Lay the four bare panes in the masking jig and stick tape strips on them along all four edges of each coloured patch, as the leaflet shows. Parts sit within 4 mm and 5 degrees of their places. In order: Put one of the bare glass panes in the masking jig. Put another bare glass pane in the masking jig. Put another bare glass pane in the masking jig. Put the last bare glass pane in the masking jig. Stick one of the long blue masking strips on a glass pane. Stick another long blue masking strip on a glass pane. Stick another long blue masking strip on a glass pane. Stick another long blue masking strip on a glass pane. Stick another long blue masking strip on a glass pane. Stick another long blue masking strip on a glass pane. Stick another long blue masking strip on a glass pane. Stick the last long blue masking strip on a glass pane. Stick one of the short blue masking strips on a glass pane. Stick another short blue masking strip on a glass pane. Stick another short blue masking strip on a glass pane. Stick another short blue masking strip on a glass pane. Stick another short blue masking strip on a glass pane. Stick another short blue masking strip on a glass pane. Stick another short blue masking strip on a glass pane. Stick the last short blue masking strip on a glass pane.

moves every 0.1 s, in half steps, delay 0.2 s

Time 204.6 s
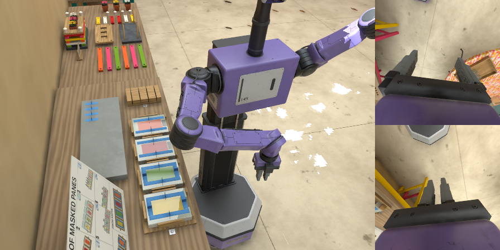C543 R577749444500600500600500502018e494670435 L684660438500600500596500529094e675618520

B452503417
B449504414
L500498503 B448504412
B447505410
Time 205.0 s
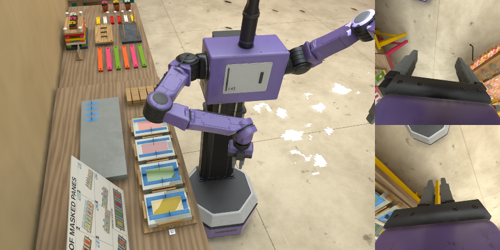C543 R553749462500600500598500481018e470670472 L657660433500600500600500509094e665618515

B448505413
B449504416
B451504421
B454504426
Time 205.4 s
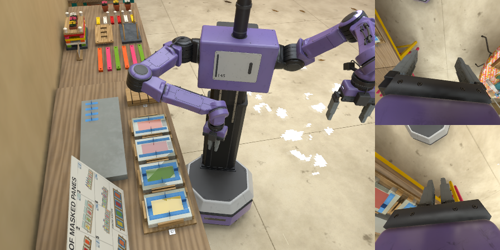C543 R531749489500600500590500457018e453670518 L624660435500600500599500484094e653618512

B458503432
B464503442
L503502497 B469502451
B475502460
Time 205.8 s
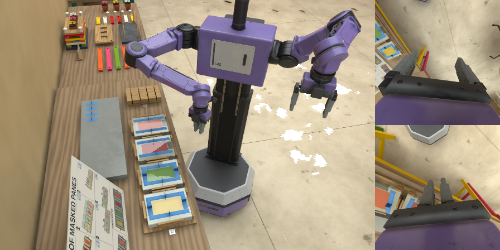C543 R519749515500600500580500440018e448670558 L599659443500600500593500464094e642618513

R502500496 B481501472
L503502497 B488501482
B495501493
R502502496 L503502495
